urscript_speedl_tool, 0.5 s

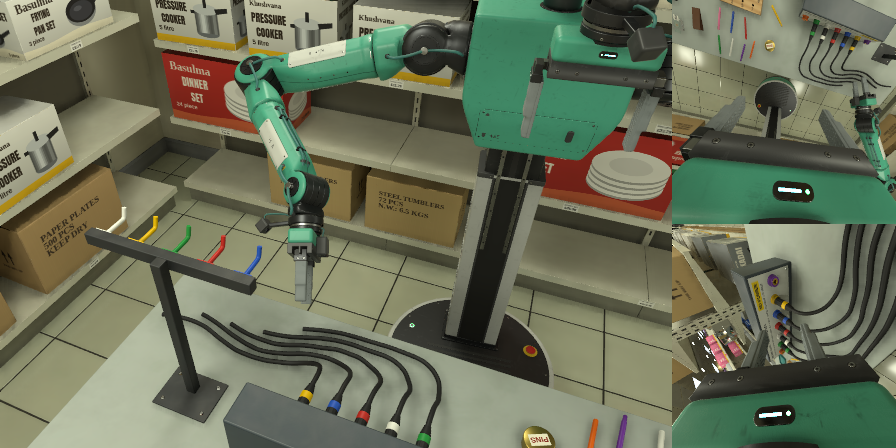R -58 733 692, -1 61 -79, 12 79 60, 48. L 301 318 578, 0 100 0, -96 0 27, 110. Camera 921, 0 63 78, 100 -1 0

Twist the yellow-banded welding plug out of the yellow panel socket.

speedl(in_tool([0.004, 0.025, 0.111, 0.13, -0.11, -0.70]), a=5) # right
rq_move(144) # right
speedl(in_tool([0.000, 0.000, 0.000, 0.00, 0.00, 0.00]), a=5) # left
rq_move(0) # left
